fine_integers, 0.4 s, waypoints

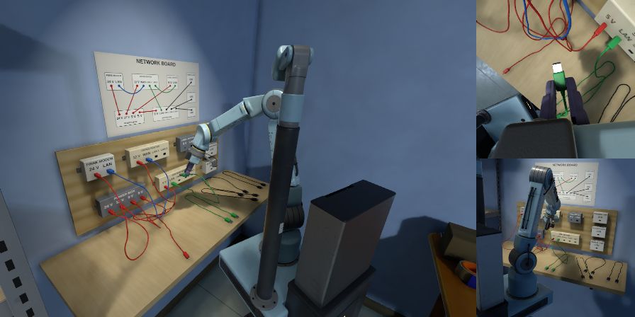R 433 238 1088, 11 43 -90, 97 -25 -1, 15. Base. Camera -395 556 1496, 76 -54 -36, -56 -83 6
43325,23757,108767,-22285,-17172,-5108,1457,0,0,0

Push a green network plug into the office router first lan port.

44792,27596,111746,-25981,-12291,-6107,0,-2,4,0
